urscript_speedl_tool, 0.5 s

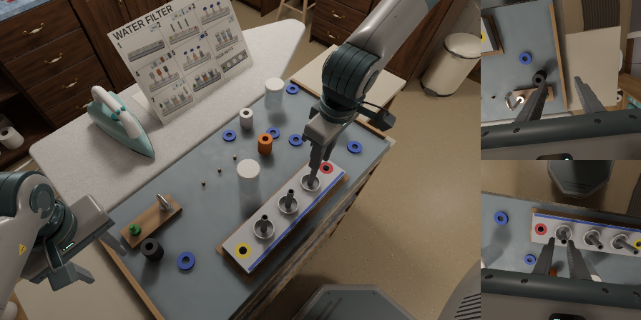R 165 585 383, 0 100 0, -71 0 -70, 26. L -274 561 147, 0 100 0, -71 0 -70, 58. Base. Camera 738, -3 83 55, 100 3 0

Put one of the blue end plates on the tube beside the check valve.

speedl(in_tool([0.012, -0.219, 0.088, 0.00, 0.00, 0.00]), a=5) # right
rq_move(140) # right
speedl(in_tool([0.000, -0.001, 0.000, 0.00, 0.00, 0.00]), a=5) # left
rq_move(139) # left
set_base([0.000, 0.000, 0.000])
